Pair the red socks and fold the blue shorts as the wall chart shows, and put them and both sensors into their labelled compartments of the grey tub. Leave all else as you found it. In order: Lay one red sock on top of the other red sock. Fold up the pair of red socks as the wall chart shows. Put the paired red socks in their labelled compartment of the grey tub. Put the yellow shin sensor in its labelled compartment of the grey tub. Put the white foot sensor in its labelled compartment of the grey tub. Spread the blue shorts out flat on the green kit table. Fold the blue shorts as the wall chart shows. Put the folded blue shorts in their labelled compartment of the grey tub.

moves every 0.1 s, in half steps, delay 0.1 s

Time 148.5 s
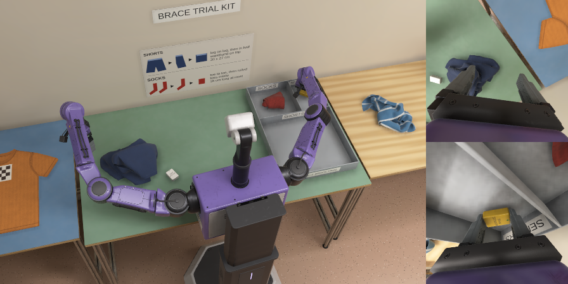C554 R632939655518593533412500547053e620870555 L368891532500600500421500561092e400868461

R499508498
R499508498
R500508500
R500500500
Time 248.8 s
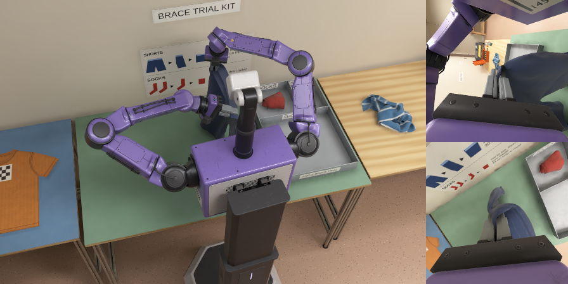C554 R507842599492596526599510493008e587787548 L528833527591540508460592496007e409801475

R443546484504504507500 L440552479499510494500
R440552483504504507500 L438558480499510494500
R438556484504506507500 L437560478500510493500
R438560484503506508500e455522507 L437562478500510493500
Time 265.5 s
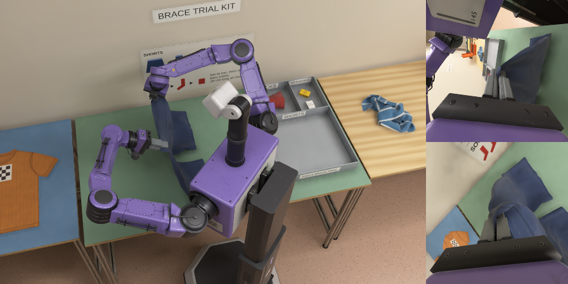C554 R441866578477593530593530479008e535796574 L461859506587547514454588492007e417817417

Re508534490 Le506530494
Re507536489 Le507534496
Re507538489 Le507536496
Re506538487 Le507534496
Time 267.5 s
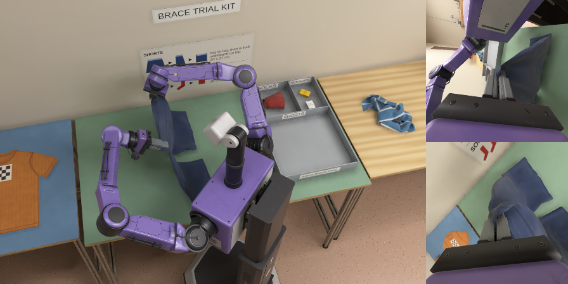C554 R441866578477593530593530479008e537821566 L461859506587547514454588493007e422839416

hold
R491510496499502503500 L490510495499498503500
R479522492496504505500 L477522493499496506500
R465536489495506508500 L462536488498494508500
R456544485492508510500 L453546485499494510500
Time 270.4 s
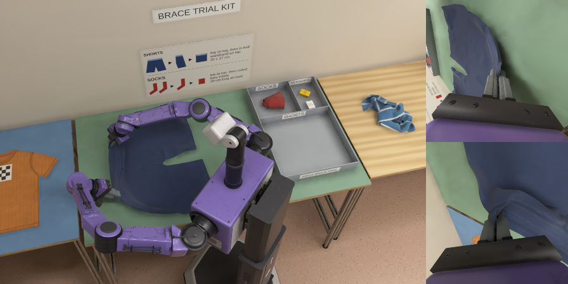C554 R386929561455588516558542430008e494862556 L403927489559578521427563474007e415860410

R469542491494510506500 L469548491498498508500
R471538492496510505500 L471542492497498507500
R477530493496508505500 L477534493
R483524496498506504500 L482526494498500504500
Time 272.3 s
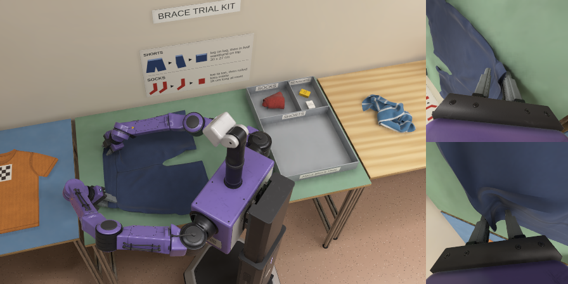C554 R379938560452586515550541424036e488873547 L396937487555581520424559472028e415865414

R502488499 L497492499
R503482498502498499500 L492488498
R503472498502496499500 L485480495
R505462497503494498503 L480474491
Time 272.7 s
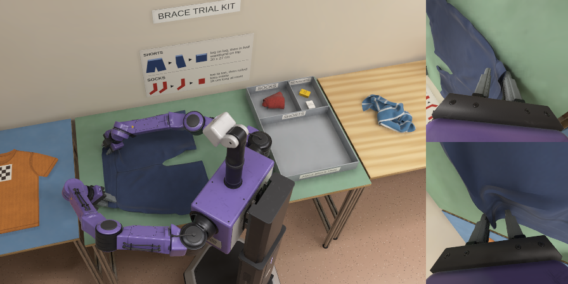C554 R380936559452586515550541424036e488872547 L396936487555581520424559472028e415864413

R507456496503492498500 L476466491
R510452496504492500503 L475464490
R511454498506490499500 L479464492
R512456500506488499500 L484466493500500500503
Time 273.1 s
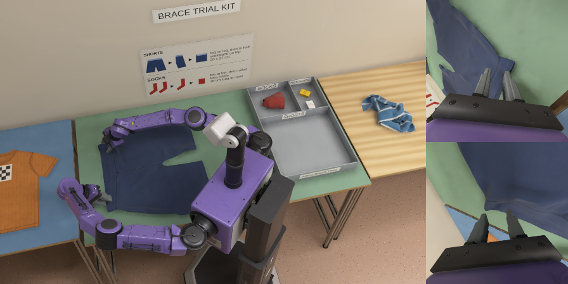C554 R381929559452586515553542427040e489867549 L392931485555581520424559472028e415863414

R514460503507486496500 L492470498501502502500
R517464508508482495500 L494474501502502503500e501494494
R521466515511478491500 L497476507503504505500
R528468523514472489503 L496476509505506508500
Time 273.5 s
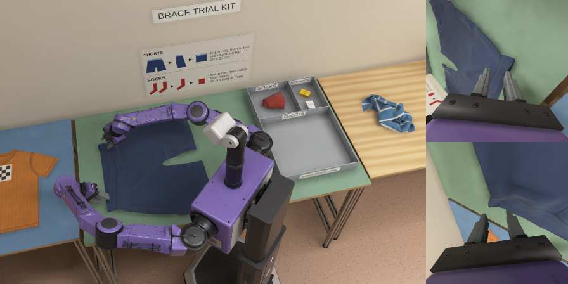C554 R383923559453587515560544434040e491862552 L390926485554581520423558473031e415861414

R535468530517468485500 L494476513509510511500
R538470535518464484500 L493474516511514514503
R543472539520462483500 L493474519513516518500
R546474544519460481500 L492476521514518519500
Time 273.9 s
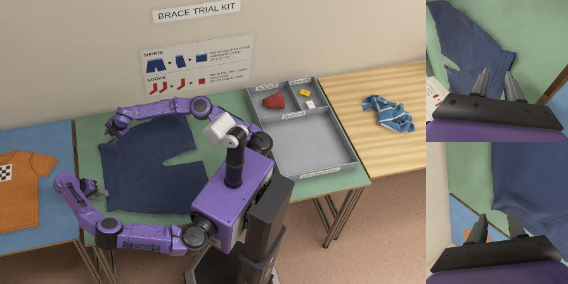C554 R388918564457589515574545450043e495858556 L389922487550584522418554480034e415859413

R549476545519458481500 L489478524515520521500
R550480547519456481500 L488478526516522523504
R551484544519456481500 L487478529518522524500
R549488540517458482503 L488478531519524526500
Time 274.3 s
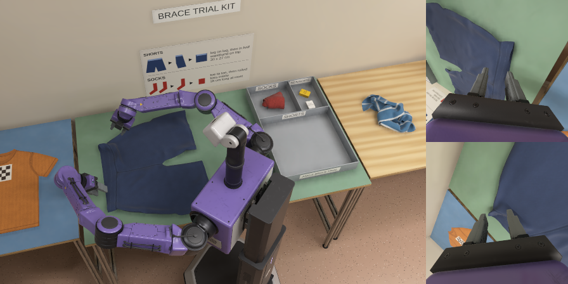C554 R396914571462591515588540474043e499854561 L387918491543587524411545494038e416857413

R548490539516460483500 L487480532519524526500
R548492539514460484500 L485480533519526526503
R549494538511460484500e530480521 L486482535519526526500
R551494537511460484500 L487482536519526526500e500504500
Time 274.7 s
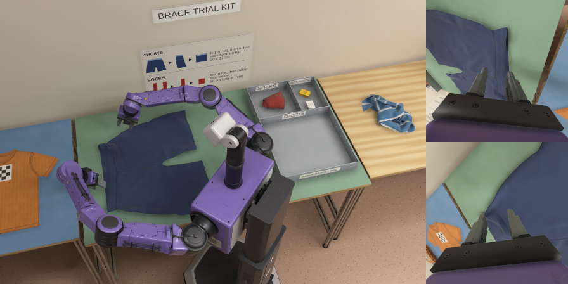C554 R404912578467593516594533499046e504851565 L385915496533590528406531511041e416856414

R553496535508460483500 L487484536517526527500
R554496537509460485503 L486486535517524527500
R554498537508460483500 L485488533517524527500
R555498539508458483500 L488490533516524525504
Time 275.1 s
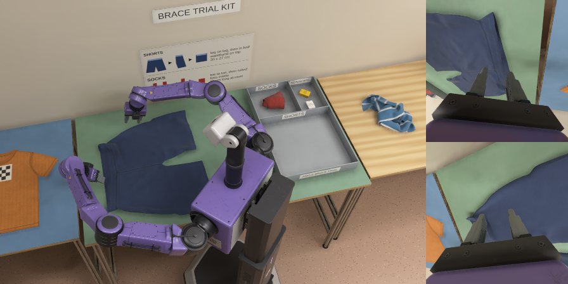C554 R412912584472595514594524522049e510848569 L383912502524592532405515527041e416856414

R557498538508458483500 L488494531514522522500
R555498536508458486500 L488496531513522520500
R555498539508460486500 L490498530510520520500
R555498539508460486500 L490498530508520521500
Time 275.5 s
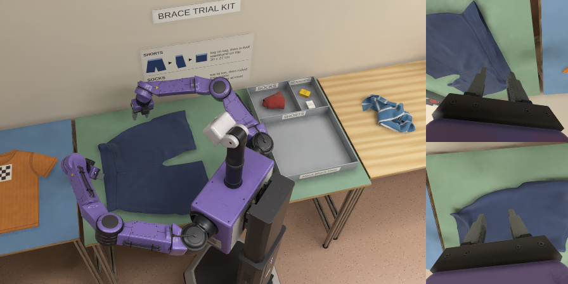C554 R421912590478597512588515545049e515847573 L381911507517591537408501540045e416856416

R555502539508458486500 L491498531508520521500
R556502541506458487503 L492500533505520520503
R557506542506458487500 L495502534505522520500
R560508543503458486500 L496502535504522521500
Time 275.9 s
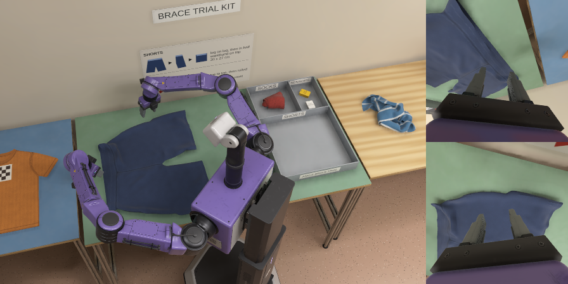C554 R430912596482598512576506565052e521846576 L379911512511592539414489550048e416857418

R560512543502456487500 L497502537502522522500
R560512543502456487500 L497502537502522522500
R559514541500456488500 L498502539500524523500
R558514540500456488503 L500502538499524522503
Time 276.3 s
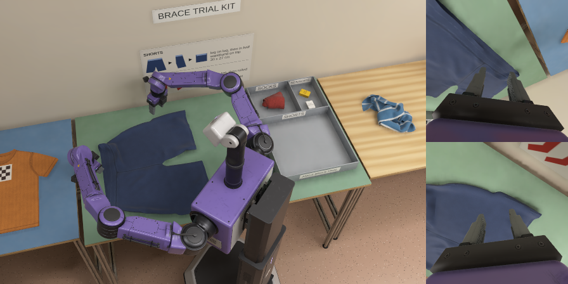C554 R440914604487599509558500581052e527846579 L379912518505592539423478560048e417857423

R554516537500456488500 L501502539499524522500
R553516535498458489500 L501502539499522522500
R545516531499458491500 L502502541498524523500
R541516528499460491500 L501502539498522523500
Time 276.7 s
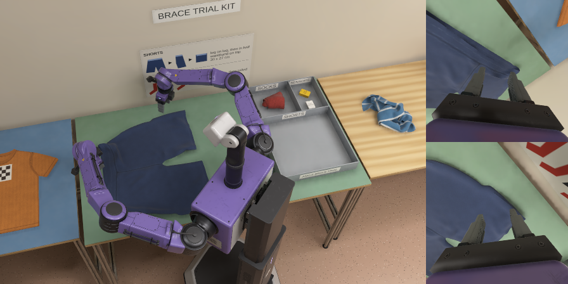C554 R449916610491599506537498593055e532847581 L379912524499592538435470570051e418857428

R535516523500462493500 L503502538498522523500
R533516519499462494500 L503504538498522520500e509508530
R529516517499462494500 L503504536498520520503e506512532
R528516515499462494500 L502502534497520518500e509508530
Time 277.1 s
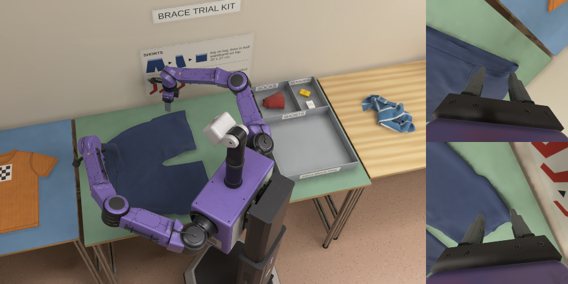C554 R454919614493600504515497599055e535849583 L379913531492592537449464578051e419857434

R527518516499462494500 L504502533497518518500e509504530
R527518516499462494500 L503502531497518518500
R525518513499464494500 L505502530496516517500
R524518511499466494500 L502502527498514515500
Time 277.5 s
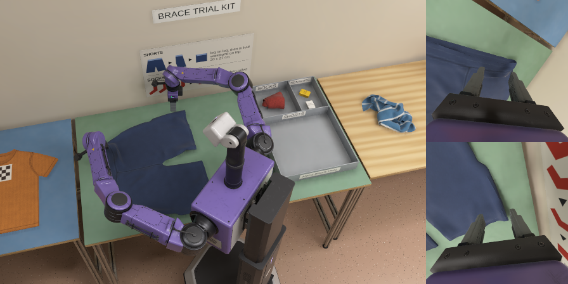C554 R459922616496600502494498600055e537850584 L380913536487592537461461584054e420858439

R520516509499470494500 L503502524497514514500
R517514508497474495500 L504502521497512511500
R511510507498478497500 L504502518497510511500
R508510505499482498500 L502500515498508508500
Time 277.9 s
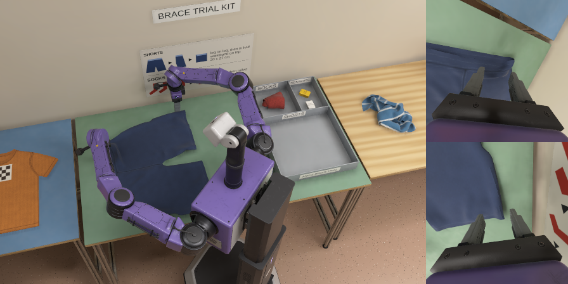C554 R462924618499600500477500597055e537851584 L380914540483592536471460587054e422859443

L501500509
R503502501
hold
hold
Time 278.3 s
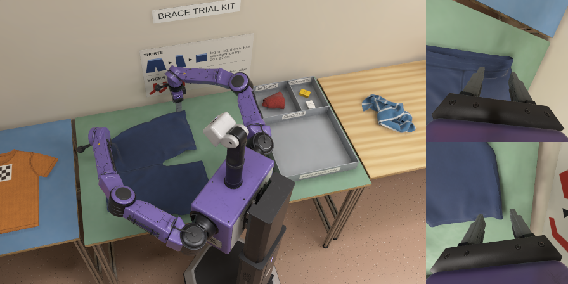C554 R463925618500600500471500596055e537852584 L380914542481591536475460588054e423859444

hold
L500500500
R501504502
R499512503499500498500
R499520506497500499497
R496528509496500498500
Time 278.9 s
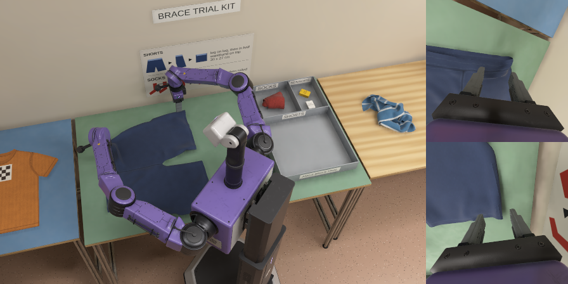C554 R463926619500600500471500596055e537852584 L380914542481591536474460588054e423859444

R496532509496500498500
R498536508496500498500
R499534506
R500534504496500500500
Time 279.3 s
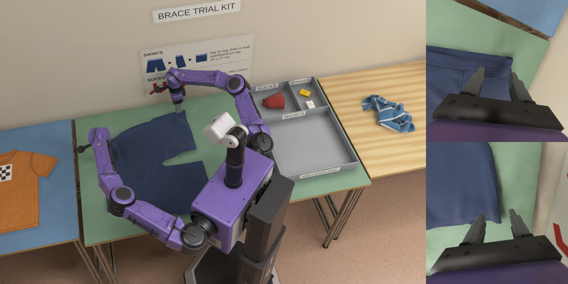C554 R462931620501600497471503596052e534855584 L380914542481591536474460588054e423859444

R499532503496500500497
R500532500
R500532500496500498500
R500530500
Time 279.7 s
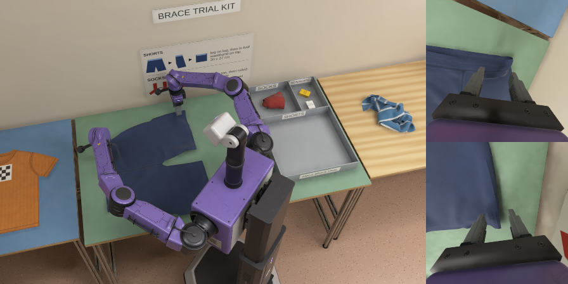C554 R462937620501600495471505596049e532858584 L380914542481591536474460588054e423859444

R500526500497500499500
R500520500
R502514499
R502508499
